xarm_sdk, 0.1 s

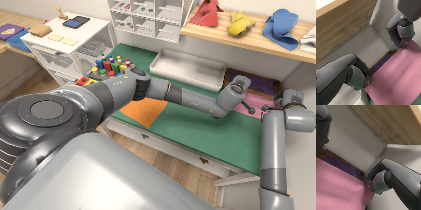R 712 -244 103, 51 -3 -86, 86 -6 51, 0, tips 16 50 120, 24 54 124, 6 56 125, -13 49 121. L 685 -77 101, 49 -7 -87, -86 12 -49, 0, tips 16 -46 121, 24 -56 125, 6 -55 123, -13 -51 121. Base. Camera 111 37 611, 48 29 -83, 52 -85 0
right.set_servo_cartesian([712.4, -244.2, 102.8, 149.5, -0.4, 86.2])
right.set_gripper_position(0)
right.move_thumb(15.7, 49.6, 119.9)
right.move_index(24.1, 53.5, 124.0)
right.move_middle(5.6, 56.2, 125.4)
right.move_ring(-12.8, 49.2, 121.4)
left.set_servo_cartesian([685.4, -76.7, 100.7, -150.5, -0.2, -98.0])
left.set_gripper_position(0)
left.move_thumb(15.8, -45.8, 121.0)
left.move_index(24.3, -56.0, 124.6)
left.move_middle(5.6, -55.4, 123.2)
left.move_ring(-12.9, -51.1, 121.3)
base.move(0.0, 0.0, 0.0)

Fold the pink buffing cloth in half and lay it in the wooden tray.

right.set_servo_cartesian([712.5, -244.5, 102.5, 149.6, -0.3, 86.2])
right.move_thumb(21.6, 72.9, 105.7)
right.move_index(22.1, 34.9, 114.9)
right.move_middle(5.6, 43.3, 119.2)
left.set_servo_cartesian([685.3, -76.4, 100.4, -150.5, -0.2, -98.0])
left.move_thumb(21.8, -73.8, 105.0)
left.move_index(22.4, -35.5, 115.3)
left.move_middle(5.6, -46.8, 119.2)
left.move_ring(-13.0, -51.0, 121.3)
base.move(5.6, 0.0, 0.0)
